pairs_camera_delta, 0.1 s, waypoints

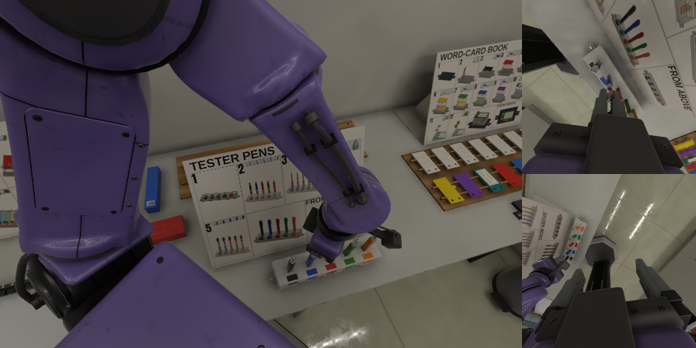R 346 82 254, 0 59 81, 81 48 -34, 94. L 119 151 518, -4 56 82, 50 -70 51, 11. Base. Head 36 54. Camera 671, 0 -59 -81

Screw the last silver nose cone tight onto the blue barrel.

R: position x=+0 y=+0 z=+0 | L: position x=+0 y=+3 z=+6 rotation rx=+0.1 ry=+0.0 rz=+0.2 grip=-11 | base forward=+0 left=+0 turn_left=+0.0 | head pan=-0.2 tilt=-0.1
